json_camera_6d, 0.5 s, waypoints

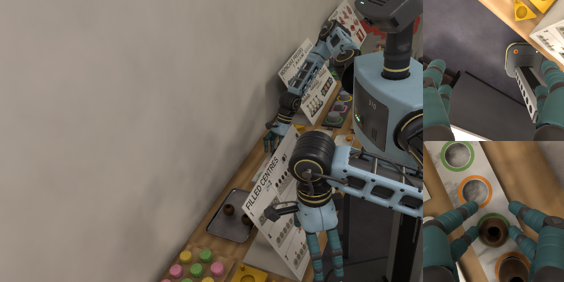R 261 46 1490, -24 93 30, -55 -38 74, 35, tips 19 -26 131, 19 26 131, -19 27 131, -19 -26 131. L 207 204 703, 20 80 56, -9 -55 83, 112, tips 19 66 131, 19 -66 131, -19 -66 131, -19 66 131. Base. Camera 1823, -19 -81 -56
{"right": {"position": [0.261, 0.046, 1.490], "rotation": [-0.798, -0.011, -0.602, -0.554, -0.380, 0.741], "gripper": 0.035, "thumb": [0.019, -0.026, 0.131], "index": [0.019, 0.026, 0.131], "middle": [-0.019, 0.027, 0.131], "ring": [-0.019, -0.026, 0.131]}, "left": {"position": [0.207, 0.204, 0.703], "rotation": [-0.976, 0.213, 0.035, -0.091, -0.554, 0.828], "gripper": 0.112, "thumb": [0.019, 0.066, 0.131], "index": [0.019, -0.066, 0.131], "middle": [-0.019, -0.066, 0.131], "ring": [-0.019, 0.066, 0.131]}, "base": [0.000, 0.000, 0.000]}

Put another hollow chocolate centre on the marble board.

{"right": {"position": [0.261, 0.046, 1.490], "rotation": [-0.799, -0.010, -0.601, -0.553, -0.380, 0.741], "gripper": 0.049, "thumb": [0.019, -0.033, 0.131], "index": [0.019, 0.033, 0.131], "middle": [-0.019, 0.025, 0.129], "ring": [-0.019, -0.025, 0.130]}, "left": {"position": [0.207, 0.204, 0.703], "rotation": [-0.976, 0.213, 0.034, -0.092, -0.554, 0.828], "gripper": 0.112, "thumb": [0.019, 0.066, 0.131], "index": [0.019, -0.066, 0.131], "middle": [-0.019, -0.066, 0.131], "ring": [-0.019, 0.066, 0.131]}, "base": [0.000, 0.000, 0.000]}
